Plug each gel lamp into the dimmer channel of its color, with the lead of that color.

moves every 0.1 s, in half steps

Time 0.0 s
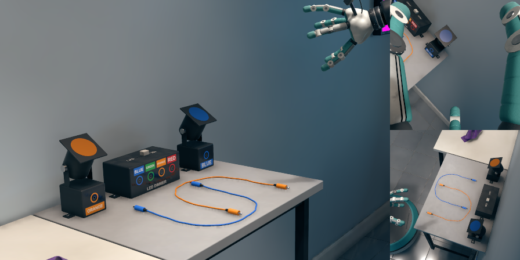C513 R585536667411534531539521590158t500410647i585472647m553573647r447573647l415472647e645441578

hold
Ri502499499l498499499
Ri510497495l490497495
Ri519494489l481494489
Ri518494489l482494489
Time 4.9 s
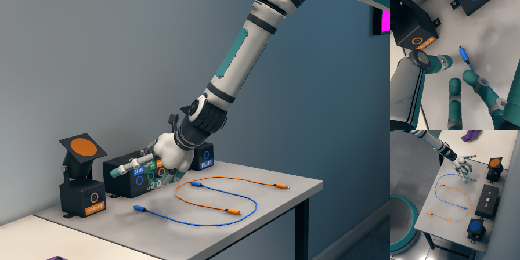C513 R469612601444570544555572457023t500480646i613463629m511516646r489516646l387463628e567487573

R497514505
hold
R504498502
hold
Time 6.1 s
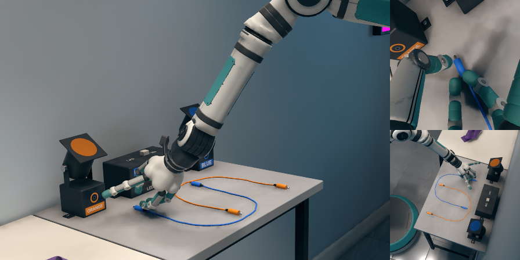C513 R462628607444569545555572457023t500480646i613463629m511516646r489516646l387463628e560502576

R501524502
R503520500
R503516500
R503508500
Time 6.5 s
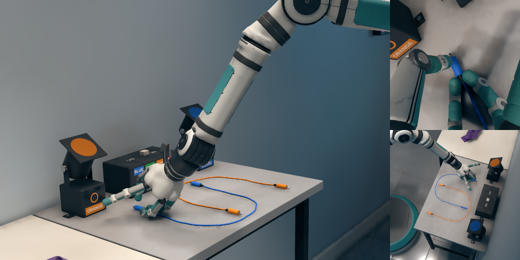C513 R462632607444569545554572457022t500480646i613463629m511515646r489515646l387463628e559507576

hold
hold
Rt500503500m499499501r501499501
R506500498t500503499i499501501m499499500r501499500l502500502
Rt500506497i495502505m497497498r503497498l506502505
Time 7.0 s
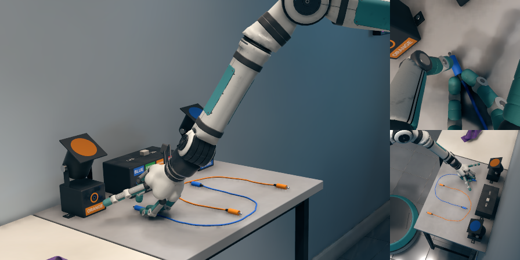C513 R462632607444569545554572457018t500483646i613463629m511513646r490513646l387463629e559507576

R507502499t500505497i494502505m497497498r503497498
Rt500506497i494502505m496496497r504496497l506502505
R506500498i494502505l506502505
Rt500503499i494502505l506502505
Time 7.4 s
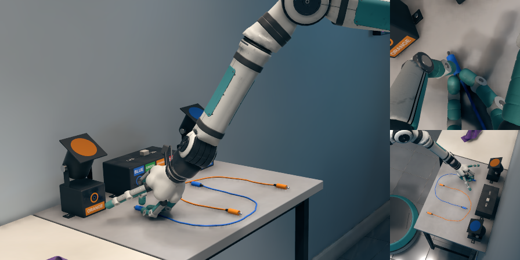C513 R463633606444569545554572457009t500489643i606466635m510510644r491510644l395466635e559507576

R504496499i494502505r503498499l506502505
R503492500i494502504m496499499l506502504
R503484500i494502504m496498499l506502504
R503478500t500501500i495502503r504498499l505502503
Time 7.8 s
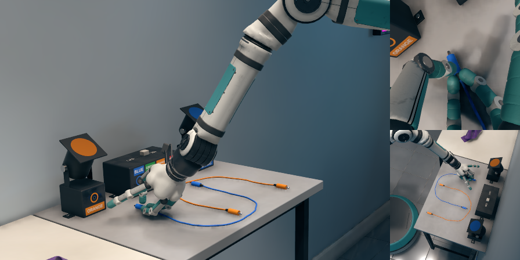C513 R463631606444569545554572457008t500490642i599468640m509509644r491509644l402468641e559506576

R503476500i494502503l506502503
R504476502t500501500i495501503r504498498
R503476503t500501500i495501502m496498498r504498498l505501502
R501482502t500501500i495501502l505501502
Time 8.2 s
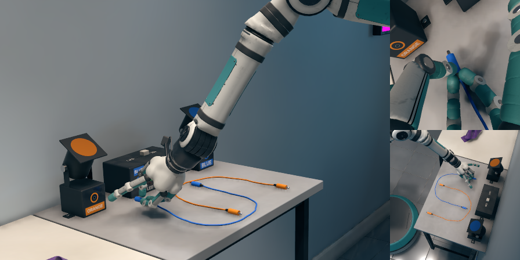C513 R463626606444569545554572457006t500491642i593470644m509508644r491508644l408470643e560502576

Ri497501501l504501502
Rt500501500i497501501m495498498
Rr505498498
hold
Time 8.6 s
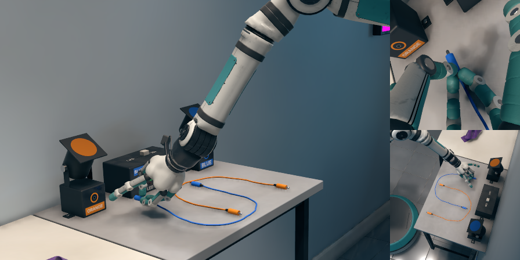C513 R463626606444569545554572457005t500492643i589471645m509508644r491507644l411471645e561501576

hold
R504496502
R505496503
hold
